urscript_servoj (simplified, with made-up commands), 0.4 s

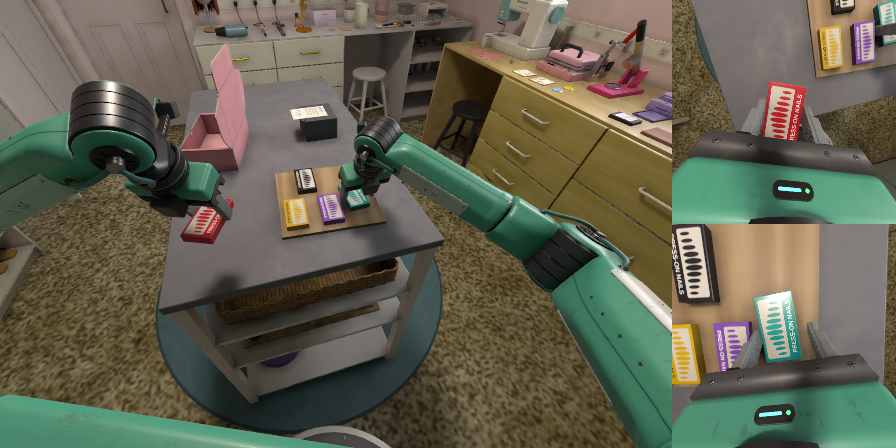R joints 70 13 -67 83 -126 87 35, 695 25 828, 34 16 -93, 45 -89 1, 67. L joints 71 62 -50 137 -101 105 67, 461 273 961, 38 -1 -92, 0 -100 1, 52. Torso joints 505. Base. Head 7 46. Camera 135 11 1297, 69 8 -72, 12 -99 0
right: servoj([1.2189, 0.2262, -1.1646, 1.4505, -2.1949, 1.5229, 0.6104])
right: rq_move(100)
left: servoj([1.2365, 1.0769, -0.8656, 2.3921, -1.7671, 1.8255, 1.1734])
left: rq_move(135)
set_torso([0.505])
set_base([0.000, 0.000, 0.0000])
set_head([0.1226, 0.7990])

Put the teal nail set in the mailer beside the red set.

right: servoj([1.2197, 0.2249, -1.1654, 1.4485, -2.1941, 1.5239, 0.6102])
right: rq_move(114)
left: rq_move(138)
